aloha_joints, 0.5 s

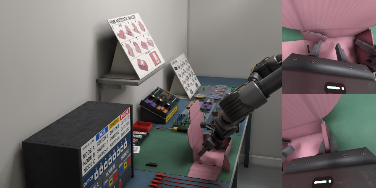R joints 53 12 -100 75 -27 -55 121, 561 -57 25, 57 3 -82, 6 -100 0, 9. L joints 53 25 -104 86 -9 -40 104, 554 88 40, 56 -29 -78, -27 -95 16, 46. Torso joints 926. Base. Camera 56 1805 814, 42 -87 -27, -90 -43 -1
[0.929, 0.436, -1.810, 1.493, -0.164, -0.701, 1.818, 0.42, 0.921, 0.207, -1.747, 1.313, -0.475, -0.966, 2.110, 0.08, 0.926, 0.000, 0.000, 0.000]

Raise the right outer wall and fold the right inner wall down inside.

[0.932, 0.433, -1.806, 1.479, -0.170, -0.689, 1.819, 0.42, 0.920, 0.198, -1.776, 1.297, -0.426, -0.971, 2.104, 0.06, 0.926, 0.000, 0.000, -0.001]
